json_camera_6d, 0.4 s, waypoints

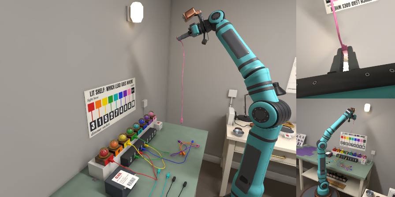R 199 -381 963, -84 24 49, -43 26 -86, 12. Camera 681, 1 -96 -29
{"arm": {"position": [0.199, -0.381, 0.963], "rotation": [0.335, 0.935, 0.115, -0.432, 0.261, -0.863], "gripper": 0.012}}

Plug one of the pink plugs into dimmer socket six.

{"arm": {"position": [0.220, -0.349, 1.127], "rotation": [0.332, 0.936, 0.116, -0.436, 0.262, -0.861], "gripper": 0.000}}
